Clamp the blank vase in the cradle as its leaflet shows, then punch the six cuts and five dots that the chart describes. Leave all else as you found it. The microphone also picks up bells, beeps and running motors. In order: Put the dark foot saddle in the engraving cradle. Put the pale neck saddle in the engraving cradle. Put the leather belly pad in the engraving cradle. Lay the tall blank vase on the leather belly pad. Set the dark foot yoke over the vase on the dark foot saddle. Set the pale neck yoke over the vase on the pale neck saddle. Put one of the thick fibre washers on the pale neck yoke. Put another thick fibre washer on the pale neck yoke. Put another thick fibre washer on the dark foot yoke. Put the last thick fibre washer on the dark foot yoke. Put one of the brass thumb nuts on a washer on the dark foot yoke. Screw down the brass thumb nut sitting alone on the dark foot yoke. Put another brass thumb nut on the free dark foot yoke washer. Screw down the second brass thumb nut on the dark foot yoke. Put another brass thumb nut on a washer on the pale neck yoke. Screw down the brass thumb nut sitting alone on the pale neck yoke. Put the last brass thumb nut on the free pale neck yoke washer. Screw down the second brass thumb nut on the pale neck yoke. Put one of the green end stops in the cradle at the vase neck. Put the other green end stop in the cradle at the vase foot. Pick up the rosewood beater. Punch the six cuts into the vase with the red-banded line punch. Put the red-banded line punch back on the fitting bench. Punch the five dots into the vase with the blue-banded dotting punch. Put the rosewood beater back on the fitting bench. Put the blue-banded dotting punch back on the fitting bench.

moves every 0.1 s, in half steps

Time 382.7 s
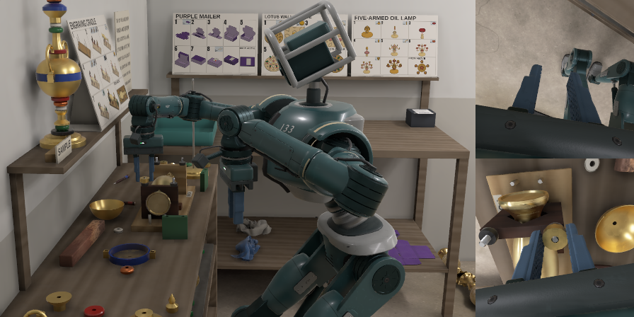C515 R433636691500600499400500498028e463594759 L500623574500600500476500597032e559594536

R500498503501576502500
hold
R500498503500508500500
hold
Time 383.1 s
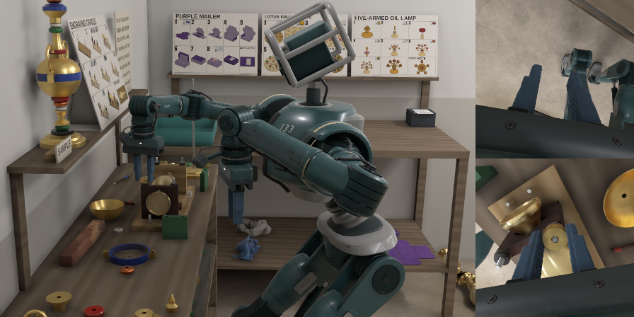C515 R433636691500600499405500531028e463594759 L500623574500600500476500597032e559594536

hold
R500498503502510499500
R500498503502524499500
R500498503500534500500
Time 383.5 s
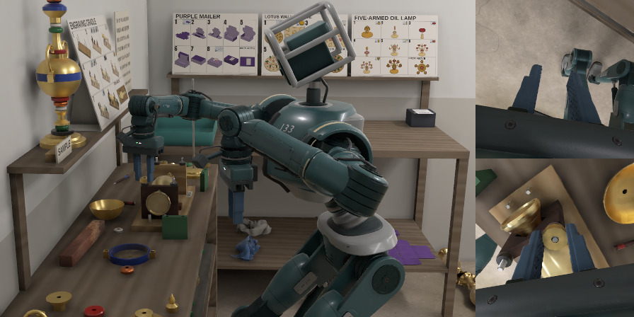C515 R433636691500600500408500538028e463594759 L500623574500600500476500597032e559594536

R500498503500536500515
R500498503500526500512
hold
hold
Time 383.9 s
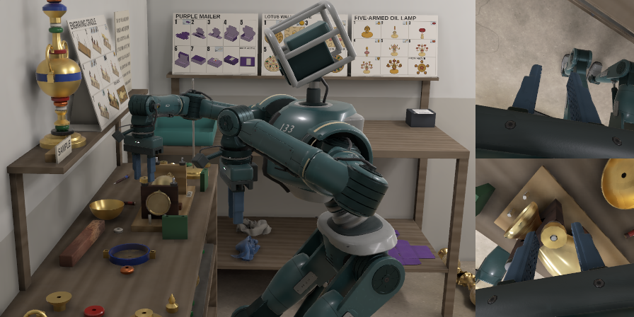C515 R433636691500600499416500554040e463593759 L500623574500600500476500597032e559594536

L500500500500500500513
R502484499 L507498499500498500500
R503464500 L517494498500494500500
R513456518500490500500 L520494499500494500500
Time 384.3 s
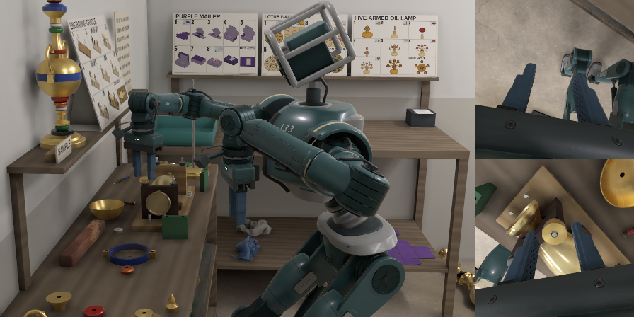C515 R433633691500600500416500554040e463592759 L501623574500600500474500597045e560594536

R528464539500476500500 L516494500500496500500
R539476554500466500500 L507496499
R545484561502462499500e538494557
R548488565502462499500
